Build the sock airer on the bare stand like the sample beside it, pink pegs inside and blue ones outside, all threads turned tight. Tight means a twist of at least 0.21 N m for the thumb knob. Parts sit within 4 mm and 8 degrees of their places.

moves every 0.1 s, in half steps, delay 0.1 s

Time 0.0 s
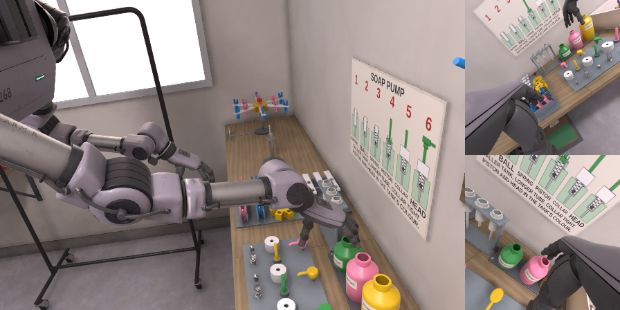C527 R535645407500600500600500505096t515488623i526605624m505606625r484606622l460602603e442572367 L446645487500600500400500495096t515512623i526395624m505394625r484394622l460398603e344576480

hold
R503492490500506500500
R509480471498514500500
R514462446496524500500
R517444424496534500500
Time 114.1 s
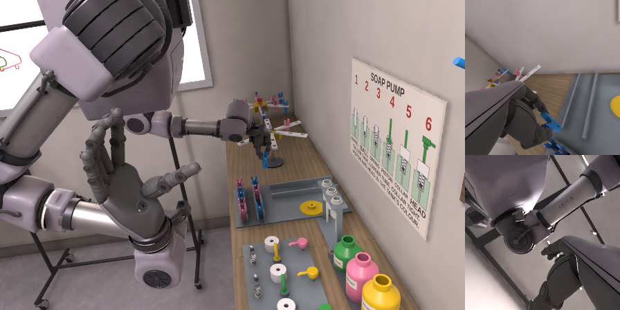C527 R466545346561425474425435509096t515488623i526605624m505606625r484606622l460602603e387561368 L510641533500600500454499411010t514471624i522438626m505455563r488457555l472461551e419584506

L536460588500430502500
L534460589502432502500t504488496l500499499
L534464583502434502500
L528472571502442502500
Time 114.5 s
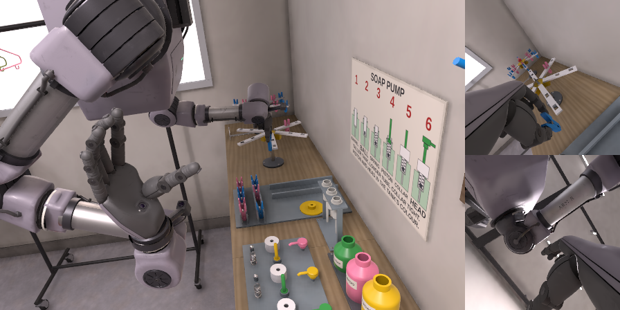C527 R466545346561425474425435509096t515488623i526605624m505606625r484606622l460602603e387561368 L517633550500600499501499400010t515471624i522438626m505455563r488457555l472460551e437584519

L520494550500460502500
L511516527500480500500
L501522508500492500500
L500512502
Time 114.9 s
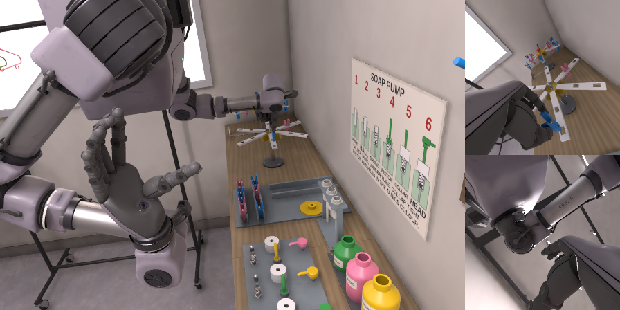C527 R466545346561425474425435509096t515488623i526605624m505606625r484606622l460602603e387561368 L520633559500600499526499403010t515471624i522438626m505455563r488457555l472460550e446585521

hold
hold
hold
hold
L500506500502502500500
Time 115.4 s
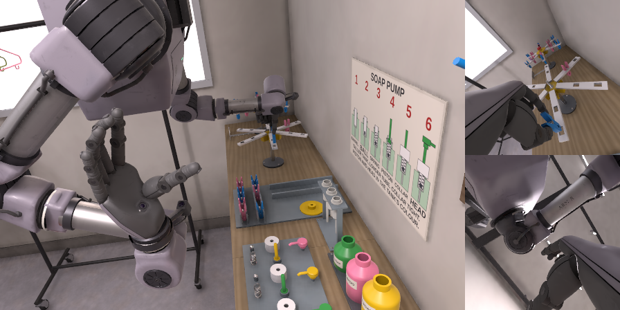C527 R466545346561425474425435509096t515488623i526605624m505606625r484606622l460602603e387561368 L521633559499600499526499404010t515471624i522438626m505455563r488457555l472460550e446585521

L500510498504504500500
L498512496504504500500
L498512498
L500512500t501488497i499513495
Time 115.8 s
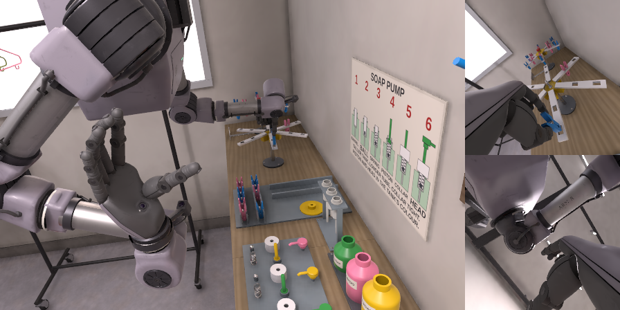C527 R466545346561425474425435509096t515488623i526605624m505606625r484606622l460602603e387561368 L520635559500600501524502403010t515471624i522438626m505455563r488457555l472460550e445586519

L502512502
L500512500
L500512500
L500512500
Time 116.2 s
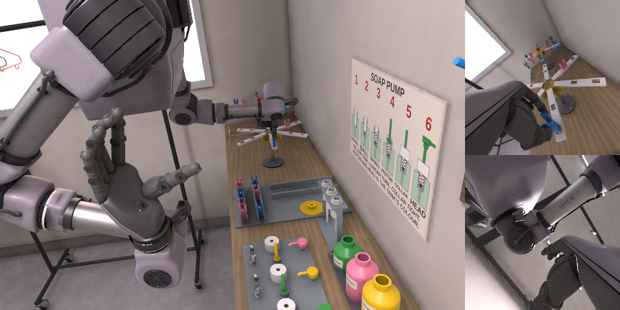C527 R466545346561425474425435509096t515488623i526605624m505606625r484606622l460602603e387561368 L520638559500600502524502403010t514472624i522439625m505455563r488457555l472460550e446587517

L500512500
L500512500
L500512500
L500510500
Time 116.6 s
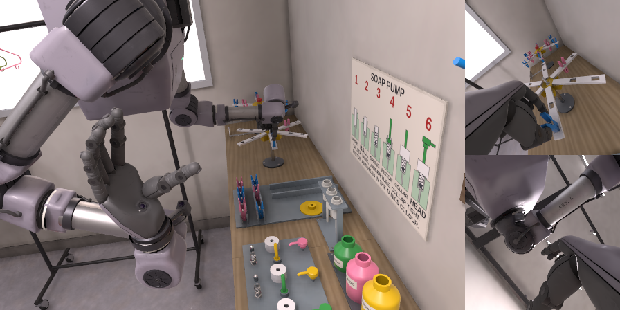C527 R466545346561425474425435509096t515488623i526605624m505606625r484606622l460602603e387561368 L520641559500600501524501403010t514472624i522439625m505455563r488457555l472460550e446588516

L500512500
L500512500
L500512500
L500510500t504487497
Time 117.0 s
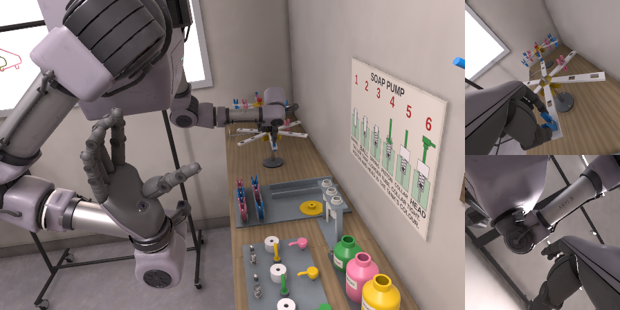C527 R466545346561425474425435509096t515488623i526605624m505606625r484606622l460602603e387561368 L520643559500600502524502403010t514472624i522439625m505455563r488457555l472460550e446588515

L500512500
L500512500
L500512500
L500508500
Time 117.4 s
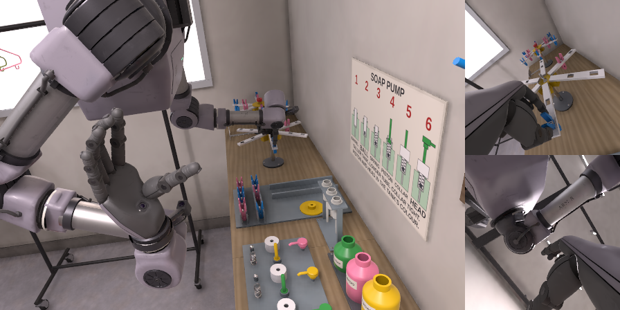C527 R466545346561425474425435509096t515488623i526605624m505606625r484606622l460602603e387561368 L520646559500600501524501403010t515472624i522439625m505455563r488457555l472460550e447589514

L500504500
hold
hold
Lt501490498i499509497
L500498500t501497499i500503499
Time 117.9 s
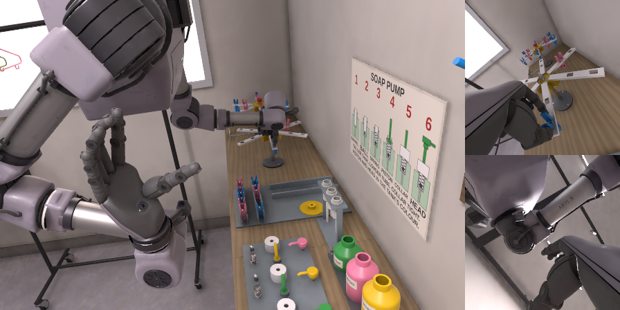C527 R466545346561425474425435509096t515488623i526605624m505606625r484606622l460602603e387561368 L520646559500600502524502403010t515472624i522439625m505455563r488457555l472460550e447589514

Lt500501500i500499500
L500498502
Lt500501500
L500494500i500499500
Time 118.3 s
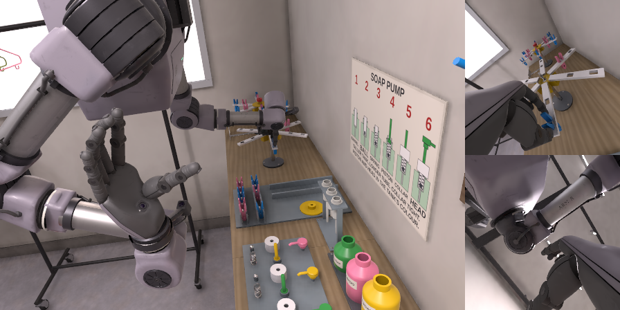C527 R466545346561425474425435509096t515488623i526605624m505606625r484606622l460602603e387561368 L520646559500600502524502403013t515474624i522437626m505455563r488457555l472460550e447589514

L500480500t500503500i500497500
L499464494500504500500t501507500i501492500m500501503r500501503l500501503
L503450471500520500500t500509500i501489500m500501506r500503506l501502505
L501448441500536500500t500508500i501490500m500500507r500502507l501503506
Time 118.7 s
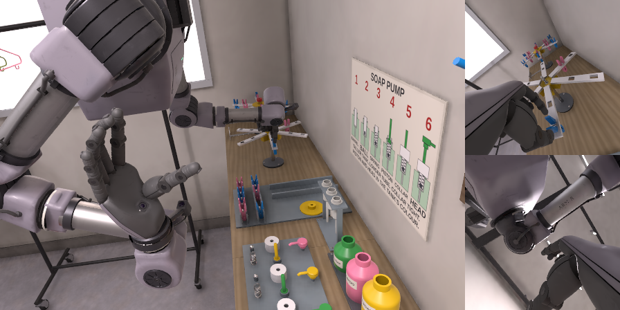C527 R466545346561425474425435509096t515488623i526605624m505606625r484606622l460602603e387561368 L521639557500600502519502402022t516480624i523430626m505456565r488458558l473461553e444588516

L494466410500552500500t500504500m500500506r500502506l500502505
L482490395498562500500m500500505r500500505l500500504
L466522395498568500500m500501504r500500503l500500503
L453544405498568500500r500500502
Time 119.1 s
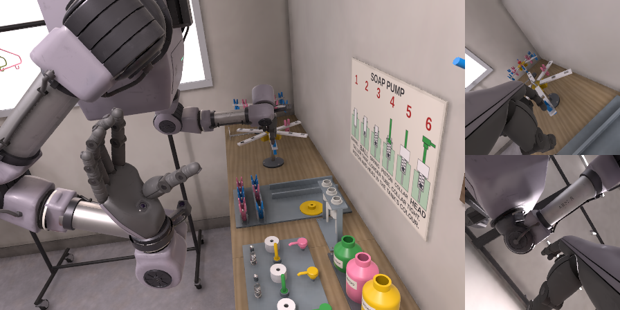C527 R466545346561425474425435509096t515488623i526605624m505606625r484606622l460602603e387561368 L516637535500600501471501404029t515484624i523424626m505457573r489460565l473462559e429589504

L438556413498568500500
L428556420498568500500m500500501
L423554426498566500500
L421554427498566500500
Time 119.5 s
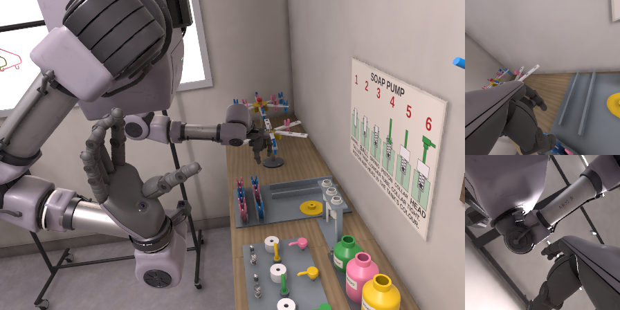C527 R466545346561425474425435509096t515488623i526605624m505606625r484606622l460602603e387561368 L504647521500600501435501424029t515484624i523424626m505457574r489460566l473463559e408583493

L419556423498568500500
L419556425498568500500
L428556434498560498500
L439554445498550498500
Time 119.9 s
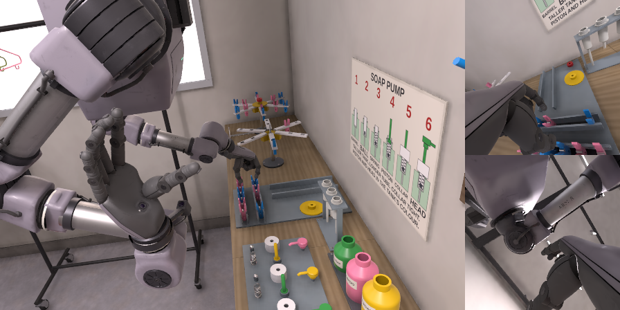C527 R466545346561425474425435509096t515488623i526605624m505606625r484606622l460602603e387561368 L488658506500600501408500461029t515484624i523424626m505457574r489460566l473463559e394573485

L464550466498530500500
L484544488498512500500
L498530498
hold
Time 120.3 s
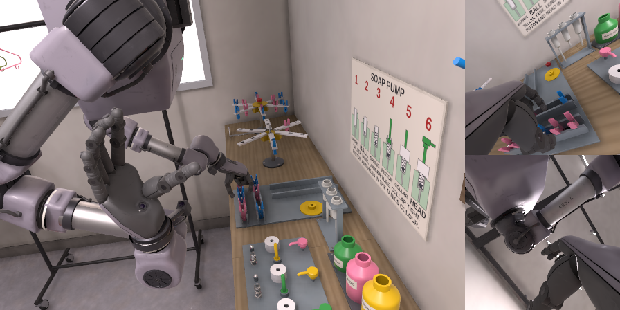C527 R466545346561425474425435509096t515488623i526605624m505606625r484606622l460602603e387561368 L483667502500600500403500474029t515484624i523424626m505457574r489460566l473463559e394573483

L500504500
hold
hold
hold
L500518500t500497500i500503500
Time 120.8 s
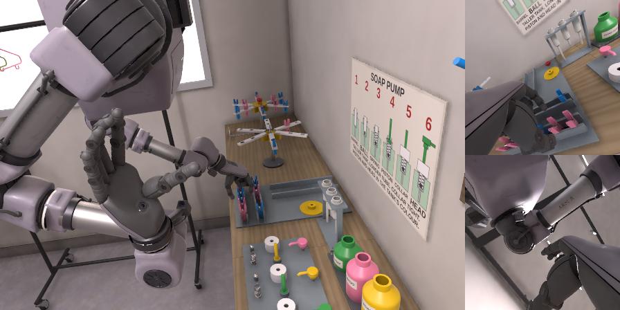C527 R466545346561425474425435509096t515488623i526605624m505606625r484606622l460602603e387561368 L483667502500600500404500474029t515484624i523424626m505457574r489460566l473463559e394574483

L500534502t499493500i499507500
L500534500t499490500i499510500
L500524500t500489500i499511500
L500512500t500490500
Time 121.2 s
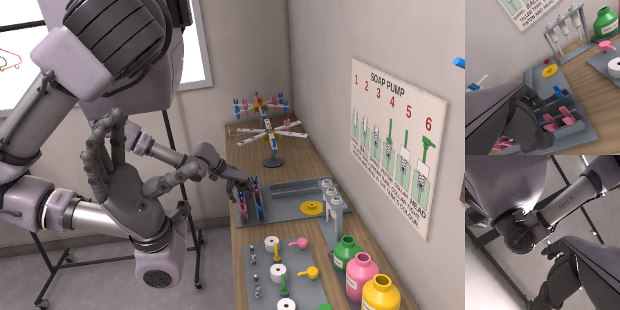C527 R466545346561425474425435509096t515488623i526605624m505606625r484606622l460602603e387561368 L483673502500600500404500474014t515474624i522433626m505457574r489460566l473463559e397576483

L500504500t500497500i499505500
Lt500501500i500502500
Lt501496499i499507498m500500499r500500499l500500499
Lt501490497i499510496m500500497r500500497l500500497
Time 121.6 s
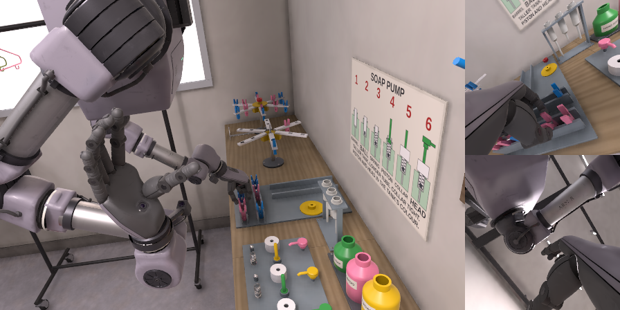C527 R466545346561425474425435509096t515488623i526605624m505606625r484606622l460602603e387561368 L483673502500600500404500474011t514473625i522436626m505457574r489460566l473463559e397576483

Lt502487496i499512495
Li499511496m500500497r500500497
Lt502487497i499512497m500500497r500500497l500500498
Lt502488497m500500497l500500498
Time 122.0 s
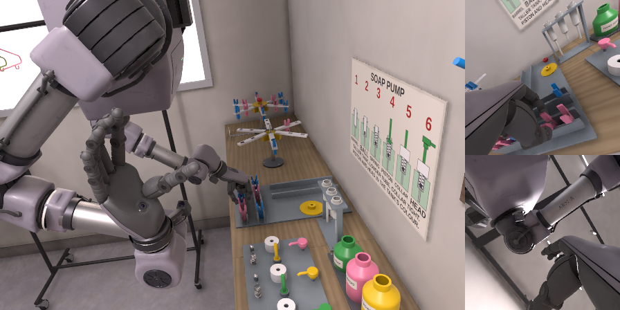C527 R466545346561425474425435509096t515488623i526605624m505606625r484606622l460602603e387561368 L483674502500600500404500474009t514471624i522438625m505457571r489460562l473463557e397576483

Li499513496m500500497r500500497l500500498
L500496500m500500497r500499497l500500498
L500480500
L500460500t503488497m500500497r500499498l500499498
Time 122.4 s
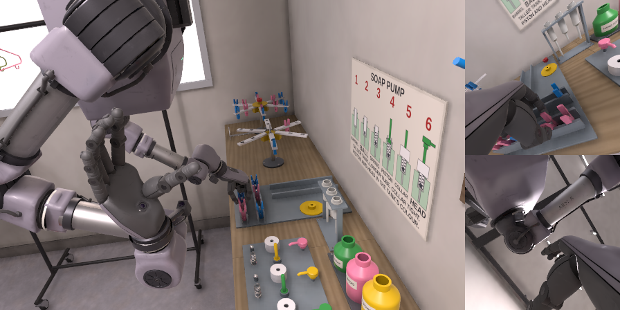C527 R466545346561425474425435509096t515488623i526605624m505606625r484606622l460602603e387561368 L483673502500600500404500474009t514471624i522438626m505457567r488459559l473463554e396576483

L500444500
L500436504500498500500m500499497r500499498
L510426519500488500500l500499499
L521420542500474500500
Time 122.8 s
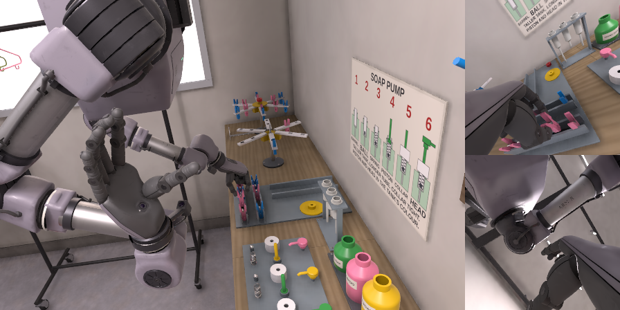C527 R466545346561425474425435509096t515488623i526605624m505606625r484606622l460602603e387561368 L484659503500600500404500470009t514471624i522438626m505456563r488458556l473462552e391570485

L538426570500458500500
L549436593500442502500
L556444604500436500500r500499500l500499499
L559444606502432500500
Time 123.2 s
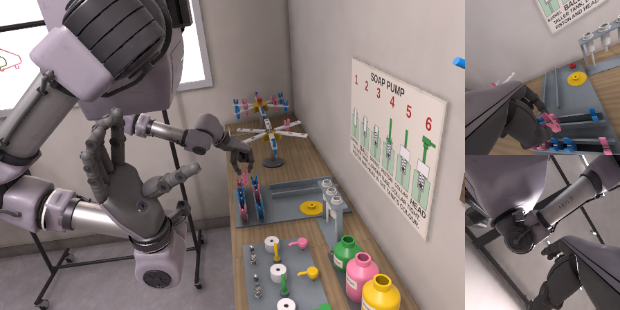C527 R466545346561425474425435509096t515488623i526605624m505606625r484606622l460602603e387561368 L491646518500600499418499442009t514471624i522438626m505456563r488458556l473461552e396570503

L557446606502434502500
L559446606502432502500
L557444608502432502500
L557444606502432502500
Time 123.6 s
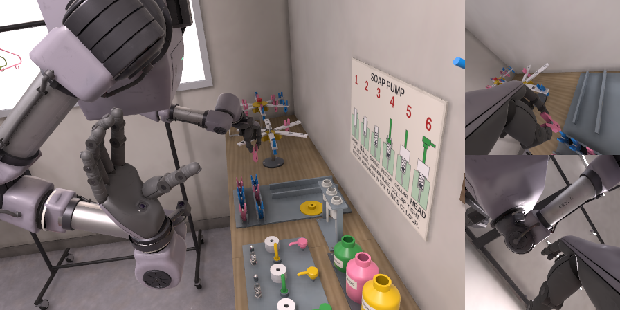C527 R466545346561425474425435509096t515488623i526605624m505606625r484606622l460602603e387561368 L503635539500600499454499411009t514471624i522438626m505456563r488457556l472460551e413570525

L559446610502432502500
L557456608502432502500
L555484606502434500500
L550514599500440500500
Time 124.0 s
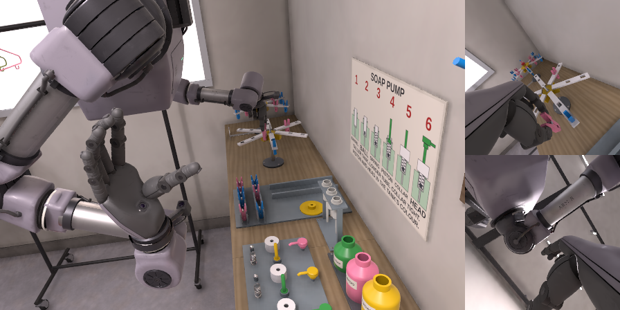C527 R466545346561425474425435509096t515488623i526605624m505606625r484606622l460602603e387561368 L514625561500600499500499400009t514471624i522438626m505456563r488457556l472460551e434570537

L534538567500458500500
L518542534500476502500
L505534509
L502518502502498500500
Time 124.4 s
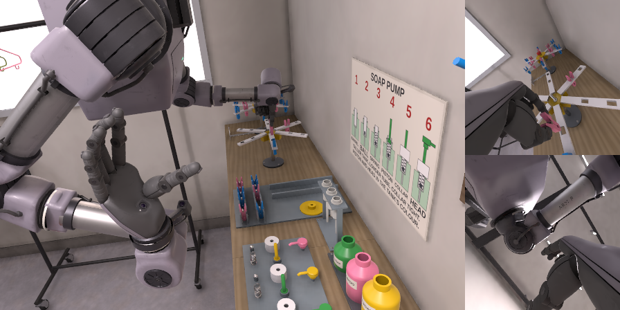C527 R466545346561425474425435509096t515488623i526605624m505606625r484606622l460602603e387561368 L520632573499600498526499403009t514471624i522438626m505456563r488457556l472460551e447578531

L500506502
hold
hold
hold
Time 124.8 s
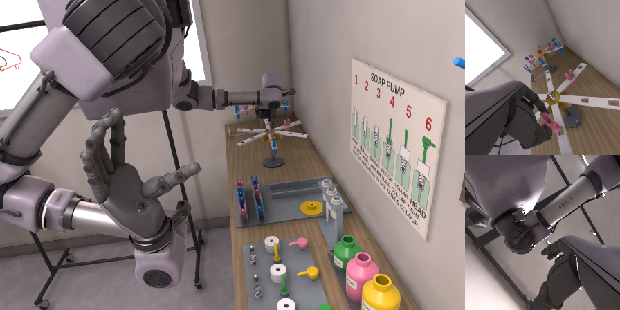C527 R466545346561425474425435509096t515488623i526605624m505606625r484606622l460602603e387561368 L521633573500600499526500403009t514471624i522438626m505456563r488457556l472460551e447578531

hold
L500502500
L500506498
L500510498502498500500
L500512498
L500512498
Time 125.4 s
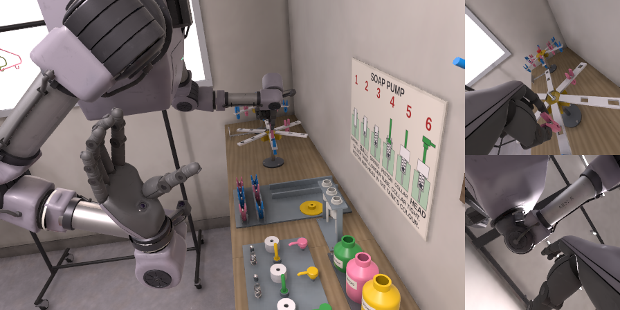C527 R466545346561425474425435509096t515488623i526605624m505606625r484606622l460602603e387561368 L521635573500600500527500404009t514471624i522438626m505456563r488457556l472460551e447580529

L500512500
L500512500
L502512500
L500512500500500498500
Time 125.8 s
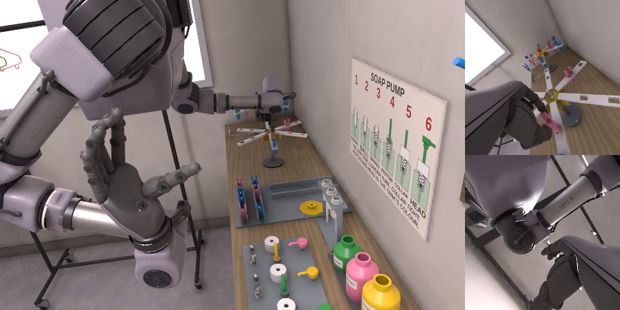C527 R466545346561425474425435509096t515488623i526605624m505606625r484606622l460602603e387561368 L521637573500600500527500404009t514471624i522438626m505456563r488457556l472460551e448581527

L500512500
L498512500
L500512498
L500512500
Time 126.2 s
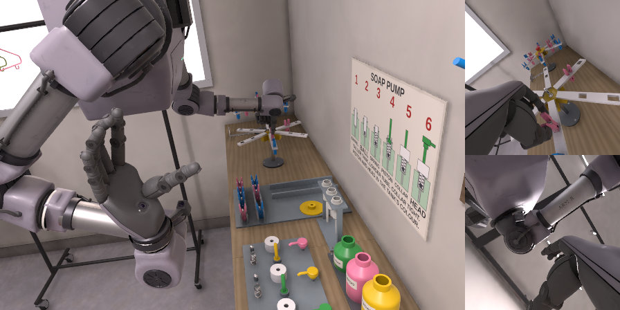C527 R466545346561425474425435509096t515488623i526605624m505606625r484606622l460602603e387561368 L521640573501600500527500404009t514471624i522438626m505456563r488457556l472460551e448582526

L500512500
L500512500
L500512500
L500512500
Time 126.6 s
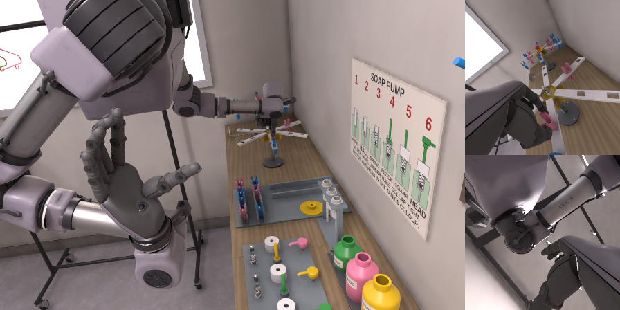C527 R466545346561425474425435509096t515488623i526605624m505606625r484606622l460602603e387561368 L521642573501600500527500404009t514471624i522438626m505456563r488457556l472460551e448583525

L500512500
L500512500
L500512500
L500510500
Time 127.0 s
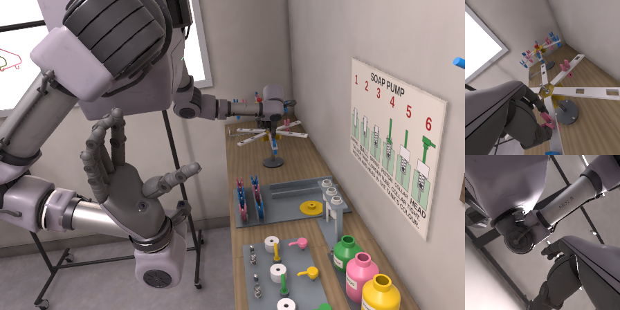C527 R466545346561425474425435509096t515488623i526605624m505606625r484606622l460602603e387561368 L521645573501600500527500404009t514471624i522438626m505456563r488457556l472460551e449584523

hold
hold
hold
L500498500t502493499i499507498
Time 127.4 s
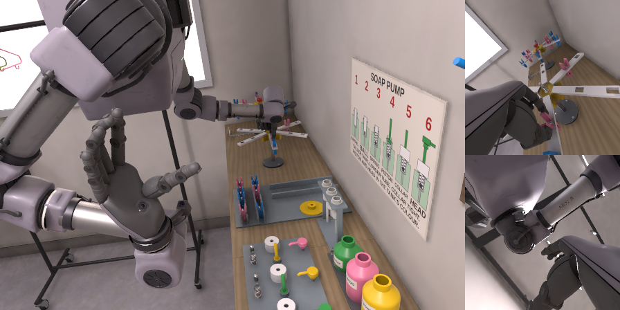C527 R466545346561425474425435509096t515488623i526605624m505606625r484606622l460602603e387561368 L521646573501600500527500404009t514471624i522438626m505456563r488457556l472460551e449584523

Lt500499500i500501500
Lt500501500i500499500
L500498500
Lt500501500i500499500
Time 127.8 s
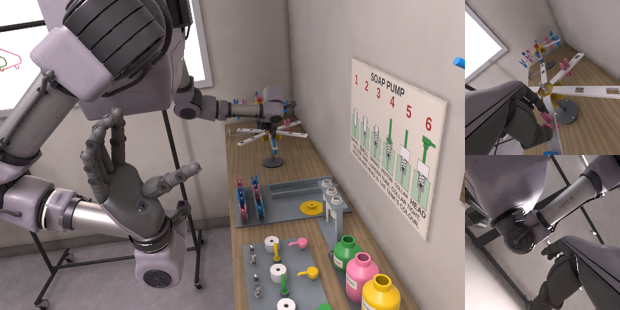C527 R466545346561425474425435509096t515488623i526605624m505606625r484606622l460602603e387561368 L521645573501600500527500404012t514473624i522436626m505456563r488457556l472460551e449584523

L500494500
L500478500t500504500i500496500
L498458496500506500500t501507500i501492500m500501505r500502504l500501504
L484442484500526500500t501510500i501489500m500500506r500501505l501502505
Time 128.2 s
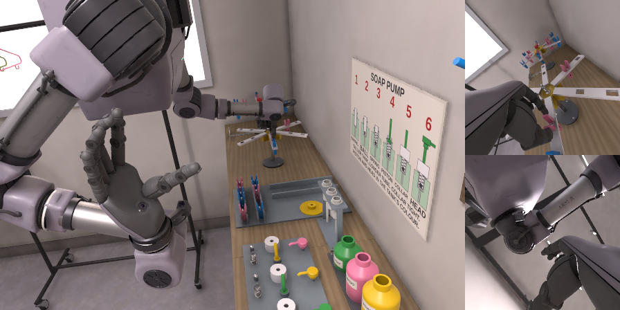C527 R466545346561425474425435509096t515488623i526605624m505606625r484606622l460602603e387561368 L521639572501600500523500403020t515478624i522430626m505456566r488458558l473461553e447582526

L470434465500546502500m500499507r500501505l501502507
L460434452500560502500m500500506r500501506
L460438446500568500500m500501505l500500503
L458464436498572500500r500501504
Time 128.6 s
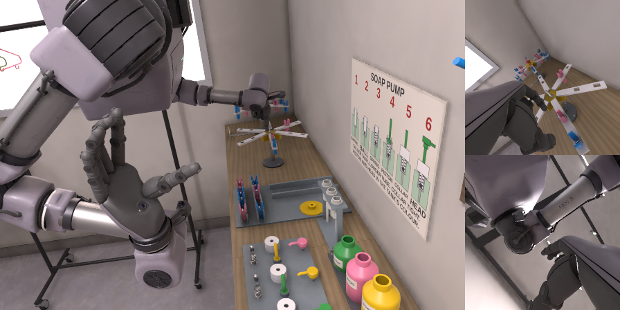C527 R466545346561425474425435509096t515488623i526605624m505606625r484606622l460602603e387561368 L513627564501600502487502401028t515483624i523424626m505456573r489460564l473462558e428563541

L459492424498574502500l500500501
L458518412496576502500
L457532410496576500500
L457538410496578500500
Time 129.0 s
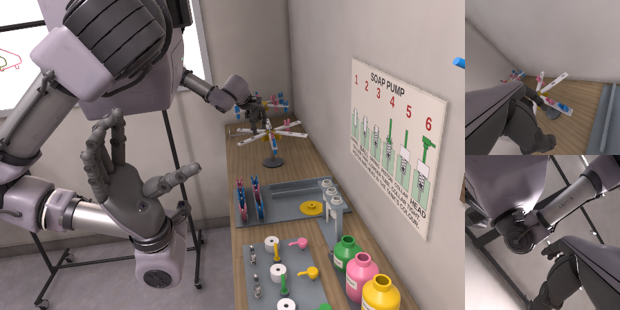C527 R466545346561425474425435509096t515488623i526605624m505606625r484606622l460602603e387561368 L505628548500600501438501422029t515484624i523424626m505457574r489460566l473462559e419542550

L460540412498574500500
L467542409498562500500
L477544406498546500500
L491546400498534498500
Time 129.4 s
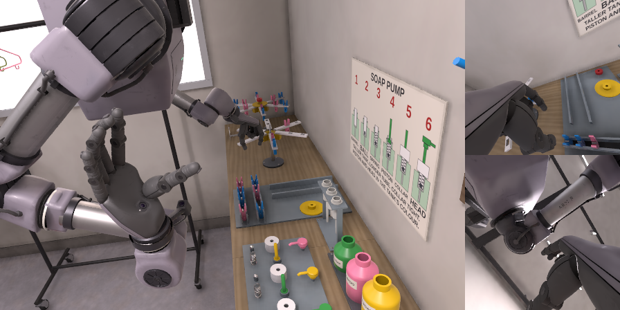C527 R466545346561425474425435509096t515488623i526605624m505606625r484606622l460602603e387561368 L498637529499600500411500455029t515484624i523424626m505457574r489460566l473462559e402555531

L498548394500524498500
L503550387500516500500
L504552381500514500500
L505558389498514500500
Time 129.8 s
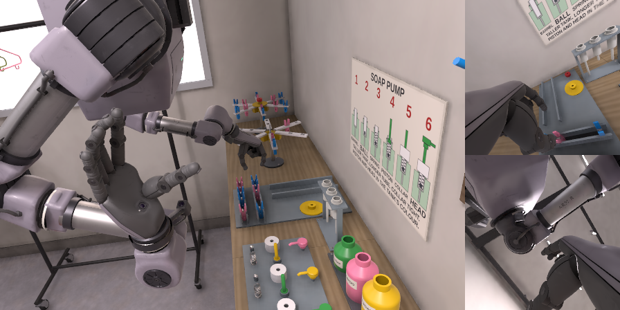C527 R466545346561425474425435509096t515488623i526605624m505606625r484606622l460602603e387561368 L498648503500600500405501469029t515484624i523424626m505457574r489460566l473462559e397576490

L502574411498512500500
L502582443500508500500
L499574474
L499558490
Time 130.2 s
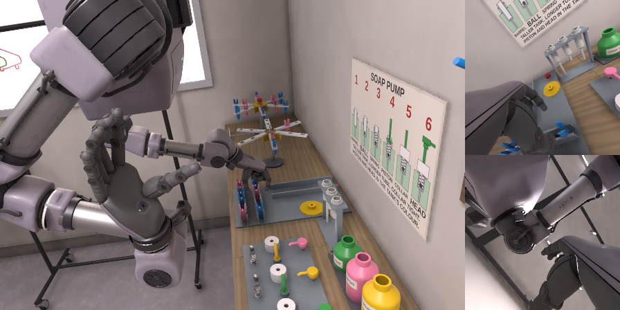C527 R466545346561425474425435509096t515488623i526605624m505606625r484606622l460602603e387561368 L499662493500600501404500474029t515484624i523424626m505457574r489460566l473462559e403581470

L500532502
L500512504
hold
hold
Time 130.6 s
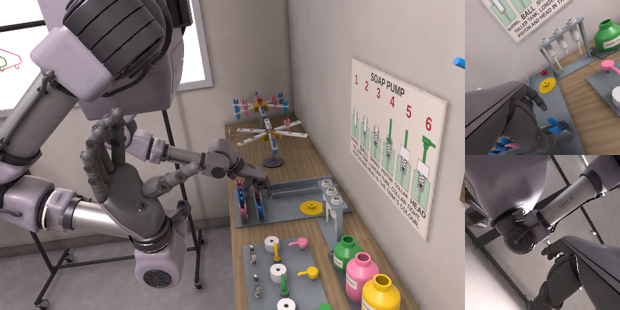C527 R466545346561425474425435509096t515488623i526605624m505606625r484606622l460602603e387561368 L499667493500600500404500474029t515484624i523424626m505457574r489460566l473462559e405582471

L500500500
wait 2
L500518500t500497500i500504500
L500534500t500494500i499507500
L500536500500502500500t500491500i499510500
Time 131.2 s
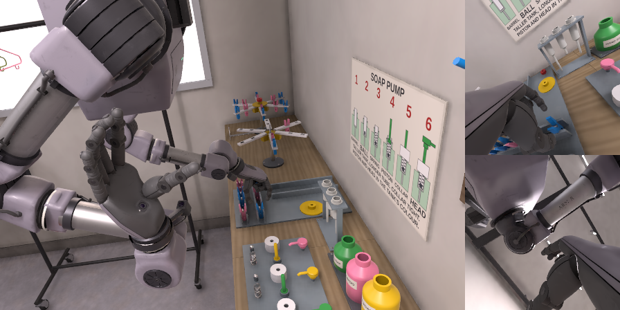C527 R466545346561425474425435509096t515488623i526605624m505606625r484606622l460602603e387561368 L499670493500600500404500474024t515481624i523427626m505457574r489460566l473462559e406583471

L500522500t500489500i499511500
L500512500t500489500i499507500
Lt500497500i500503499
Lt500497499i499507498r500500499
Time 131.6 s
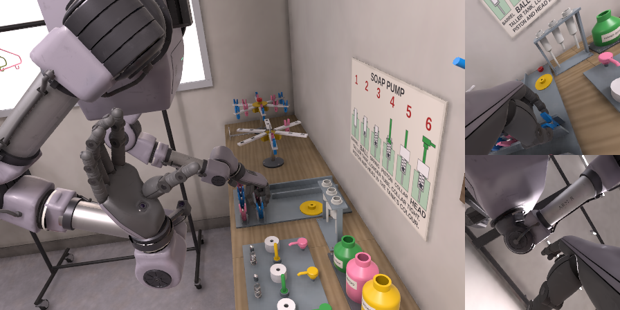C527 R466545346561425474425435509096t515488623i526605624m505606625r484606622l460602603e387561368 L499673493500600500403500474010t515472625i522436626m505457574r489460566l473462559e407584472

Lt501493497i499512496m500500497r500500497l500500498
Lt502488496i499514495
Li499512496m500500497r500500497l500500497
Lt502487497i499512496m500500497r500500497
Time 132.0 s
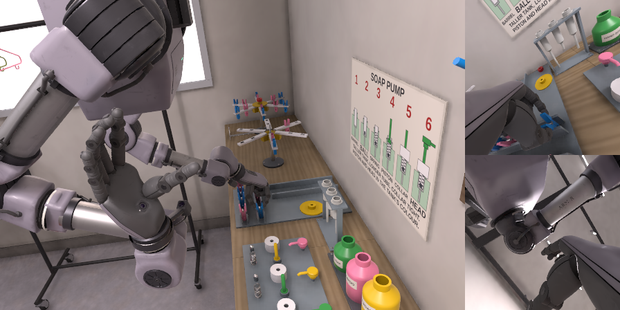C527 R466545346561425474425435509096t515488623i526605624m505606625r484606622l460602603e387561368 L499673493500600500403500474009t514472624i522439625m505457571r489460563l473462557e407584472

Lm500500497l500500498
Lt502488497m500500497r500500497l500500498
Lm500500497r500499497l500500498
L498496500
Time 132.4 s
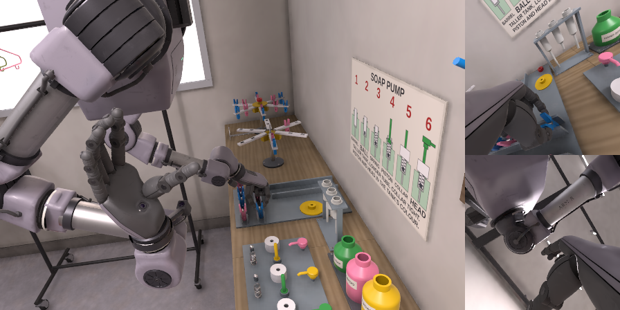C527 R466545346561425474425435509096t515488623i526605624m505606625r484606622l460602603e387561368 L499673493500600500403500474009t514472624i522439625m505457567r489460559l473462555e407584472

L498482500m500500497r500499497l500499498
L500464500
L500450500
L500442502m500499498r500499499l500499498
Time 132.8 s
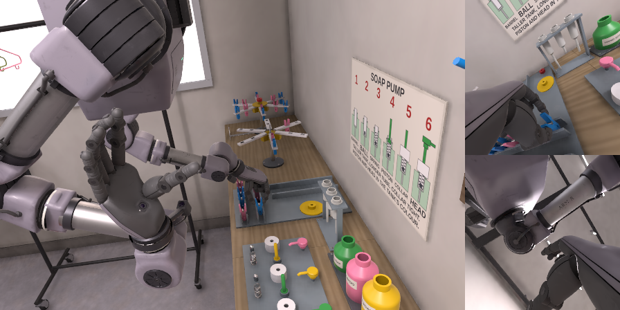C527 R466545346561425474425435509096t515488623i526605624m505606625r484606622l460602603e387561368 L499667493500600500403500474009t514472624i522439625m505457564r488459556l473462553e405582471

L508432513500502500500
L519426528500504500500
L534440554500510502500
L549460575500514502500
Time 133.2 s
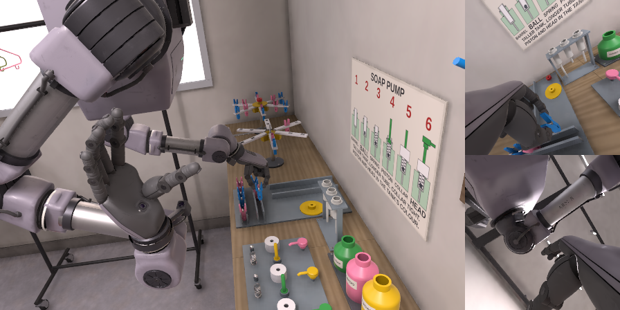C527 R466545346561425474425435509096t515488623i526605624m505606625r484606622l460602603e387561368 L502653498500600500403500478010t514472624i522439625m505456563r488458556l472461551e402581480

L558470588500516500500
L561472590500516500500
L556474586500514500500
L558474588500514500500
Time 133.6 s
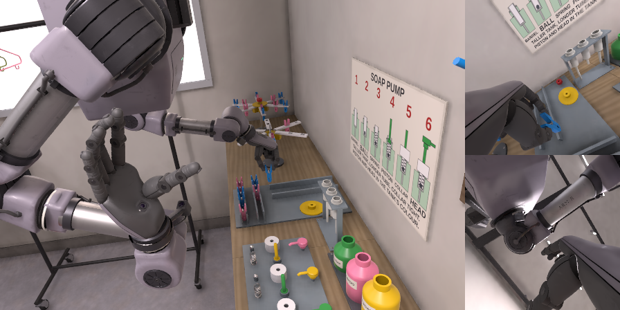C527 R466545346561425474425435509096t515488623i526605624m505606625r484606622l460602603e387561368 L514647516500600500401500489010t514472624i522439625m505456563r488458556l472461551e411579510

L559474592500516500500
L556474588502516500500
L556472588502514498500
L556474586500514498500
